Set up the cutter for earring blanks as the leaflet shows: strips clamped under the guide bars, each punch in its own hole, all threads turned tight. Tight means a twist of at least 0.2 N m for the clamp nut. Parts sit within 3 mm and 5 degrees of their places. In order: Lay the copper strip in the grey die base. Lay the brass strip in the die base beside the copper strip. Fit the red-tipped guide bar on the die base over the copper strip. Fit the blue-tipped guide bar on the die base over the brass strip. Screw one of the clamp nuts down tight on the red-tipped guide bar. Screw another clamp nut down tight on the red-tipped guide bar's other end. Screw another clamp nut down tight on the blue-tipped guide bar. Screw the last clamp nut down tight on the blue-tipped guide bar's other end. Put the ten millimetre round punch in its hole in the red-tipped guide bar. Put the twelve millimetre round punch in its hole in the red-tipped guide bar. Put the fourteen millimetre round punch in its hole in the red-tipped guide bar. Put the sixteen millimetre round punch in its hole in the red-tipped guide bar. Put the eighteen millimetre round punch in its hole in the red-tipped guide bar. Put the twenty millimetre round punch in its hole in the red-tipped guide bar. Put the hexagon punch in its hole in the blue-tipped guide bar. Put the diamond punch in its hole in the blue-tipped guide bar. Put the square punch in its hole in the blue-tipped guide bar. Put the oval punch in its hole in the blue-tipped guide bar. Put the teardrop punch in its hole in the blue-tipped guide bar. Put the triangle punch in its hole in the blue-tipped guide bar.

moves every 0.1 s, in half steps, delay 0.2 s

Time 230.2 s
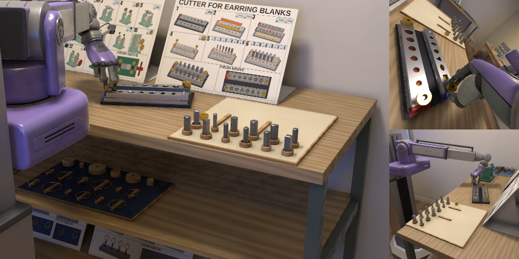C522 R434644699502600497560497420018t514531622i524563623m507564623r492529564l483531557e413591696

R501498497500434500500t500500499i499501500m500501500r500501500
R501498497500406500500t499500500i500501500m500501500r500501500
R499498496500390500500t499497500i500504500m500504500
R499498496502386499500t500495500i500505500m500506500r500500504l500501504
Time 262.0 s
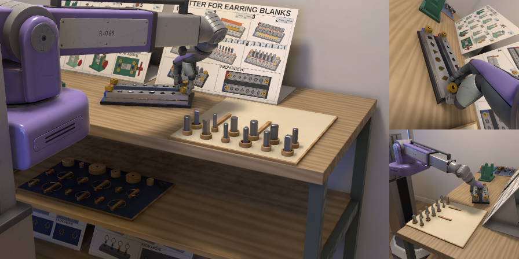C522 R490643695499600502434498575030t515525622i524570623m506570623r492531578l482532570e494590654

R502496499499426503500
R502496499499456503500
R499496498499480503500
hold
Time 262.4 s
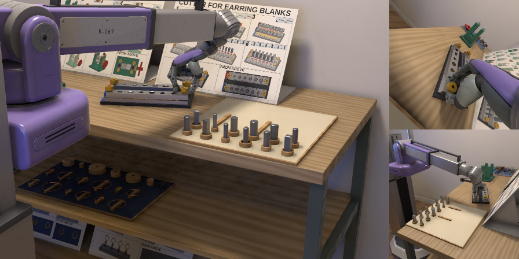C522 R490643695497600501403497524030t515525622i524570623m506570623r492531578l482532570e504590670

hold
R499498498500502500500t500501500i500498500m501499500
Rt500504500i500495500m501495500
R499498498500502500500t500508500i500495500m500495500
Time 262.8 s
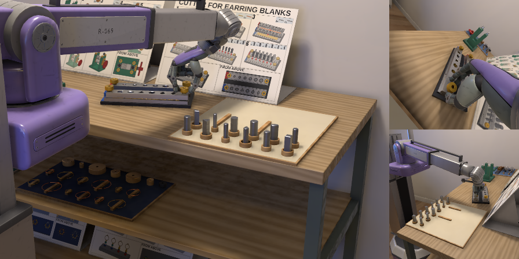C522 R490643695497600501402496519030t515525622i524570623m506570623r492531578l482532570e505590673

R499498498500506500500t500506500i500494500m500495500
R499498498500516500500t500499500i500494499m500495500
R499498498500532500500t500501500i500497500m500497500
R499500498500562500500t501513496i499495499m500496498r500499498l501500499
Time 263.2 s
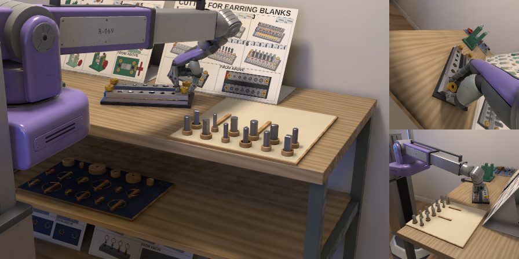C522 R490643695497600501403497522021t515528622i524564623m506565623r492531578l482532570e504590672

R501498497500592500500t503525491i498491498m499491496r500499496l501499496
R500498496500608500500t505532486i497486496m499488494l502499496
R499498496502612499500m499487494r500499496l502499496
R497498497501614497500i498483495m499486494r500499496l502500496
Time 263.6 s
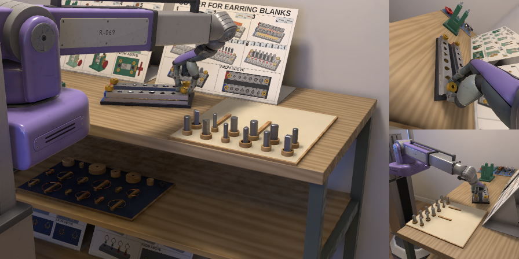C522 R490643695497600501424497565018t514530622i524563623m506563623r492531576l482532567e501590662

R497498497501614497500r500499496l501499496
R497498497501612497500r500499496l501499496
R497498499501610497500r500499496l500499496
R497498499501606497500t507529487i496484495r500499496
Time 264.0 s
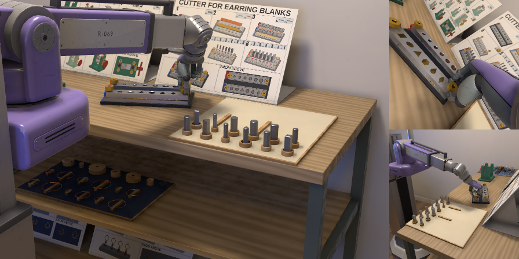C522 R490643695499600502493498600016t513531621i525563623m505562622r492530571l484531562e484589647

R496498500501602497500r500499496
R496498500501602497500r500500496l500501498
R496498501499604496500
R498498501499610496500
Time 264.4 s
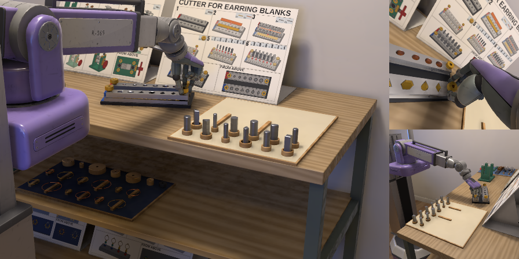C522 R490643694501600502561498579016t514531621i525563623m505562622r492528567l483530558e466589647

R499498503499612496500i496482495r500500497
R501498502499614498500
R501498502499614498500
R500498500497614499500
